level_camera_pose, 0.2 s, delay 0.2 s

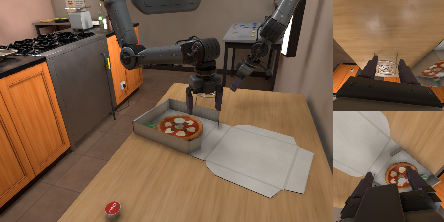R 116 399 742, 0 100 0, -98 0 -22, 94. L 314 449 1053, -35 91 23, -54 0 -84, 58. Base. Camera 563, -2 48 88, 100 5 0
R529600435500600500402500478094 L579612513465591523446500416058 B500500500

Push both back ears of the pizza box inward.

R529599434503598481404497471080 L575608505468592521445500417053
